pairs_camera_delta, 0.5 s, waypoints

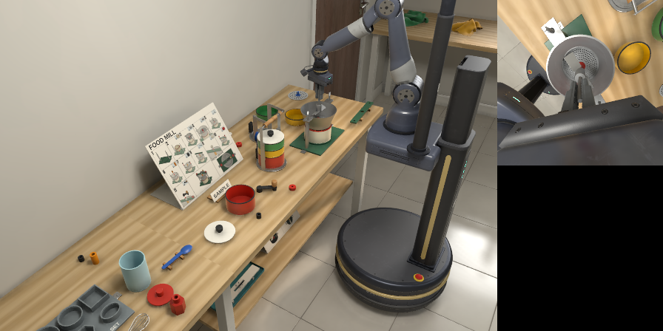R 328 -322 2035, 5 81 58, -64 -42 65, 9. Base. Camera 1182, -5 -81 -59

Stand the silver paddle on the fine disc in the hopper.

position x=+1 y=+5 z=+4 rotation rx=+0.3 ry=-0.2 rz=-0.2 grip=-9 | base forward=+0 left=+0 turn_left=+0.0
